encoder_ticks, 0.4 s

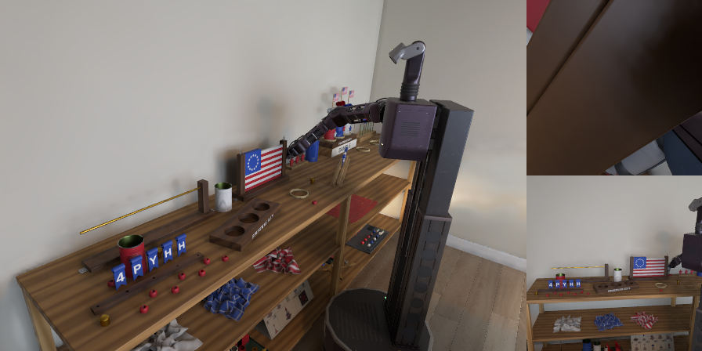R joints 72 51 -119 64 14 -27 110, 598 -414 36, 22 -9 -97, 89 -39 24, 21, tips 13 22 105, 18 56 106, 3 56 105, -11 57 102, -23 59 92. Torso joints 769. Base. Camera 397 1383 701, 14 -92 -37, -99 -16 3
2869,2623,700,2772,2205,1742,3296,21,13,22,105,18,56,106,3,56,105,-11,57,102,-23,59,92,769,0,0,2048

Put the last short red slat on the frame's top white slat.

2822,2591,724,2709,2179,1759,3319,21,13,21,105,18,56,106,4,56,105,-11,56,102,-23,58,92,769,0,0,2048
